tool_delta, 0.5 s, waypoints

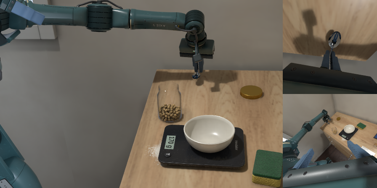R -254 235 761, 49 64 59, 70 12 -71, 110. L 153 656 1277, 10 94 31, -95 0 31, 6. Camera 1572, -4 50 86, 100 8 0

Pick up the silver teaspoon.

R500500500 L551520479478501437494
